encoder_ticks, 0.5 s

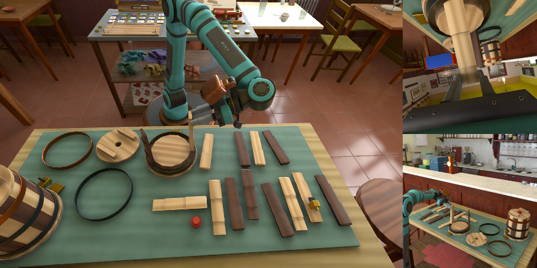R joints -50 8 97 -64 106 114, 585 331 218, 42 -84 -34, 89 45 0, 36. Base. Camera 1002 485 661, -62 -18 -76, -32 95 3
1475,2143,3157,1325,3250,3342,36,0,0,2048

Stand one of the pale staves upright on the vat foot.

1475,2146,3172,1329,3242,3358,0,0,0,2048
